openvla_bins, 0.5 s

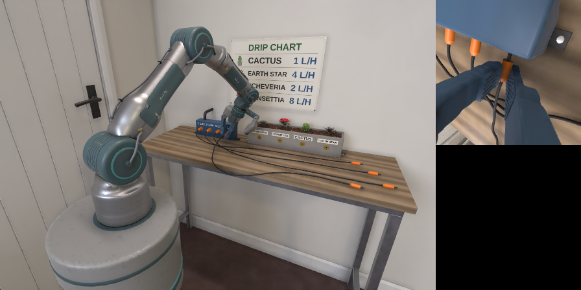R 41 -49 1170, -37 73 57, 80 57 -21, 11. Base. Camera 432, -1 -93 -37

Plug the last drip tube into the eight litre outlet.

131 125 134 127 128 128 1 128 128 128
